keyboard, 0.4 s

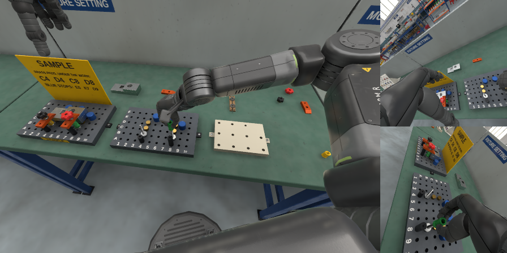R -71 422 347, 0 100 0, -79 0 61, 11, tips 16 31 124, 24 57 126, 6 58 125, -10 43 56, -22 42 51. L -253 118 310, 0 100 0, 21 0 -98, 96, tips 15 12 123, 21 -106 124, 4 -106 125, -13 -107 122, -28 -104 102. Base. Head -12 51. Camera 547, 0 79 62, 100 0 0

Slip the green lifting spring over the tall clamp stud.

R> f10 x11
